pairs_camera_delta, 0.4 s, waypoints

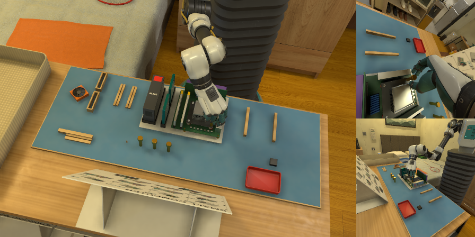R 115 -6 1231, -5 55 83, 64 66 -40, 22, tips 15 28 125, 23 66 126, 7 65 125, -10 39 62, -22 39 55. Base. Camera 1113, 5 -55 -83

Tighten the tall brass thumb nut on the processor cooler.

position x=-1 y=+1 z=-1 rotation rx=+2.4 ry=-25.5 rz=-39.6 grip=-1 thumb thumb_x=+0 thumb_y=+0 thumb_z=+0 index index_x=+0 index_y=+0 index_z=+0 middle middle_x=+0 middle_y=+0 middle_z=+1 ring ring_x=+0 ring_y=+1 ring_z=+3 little little_x=+1 little_y=+0 little_z=+3 | base forward=+0 left=+0 turn_left=+0.0
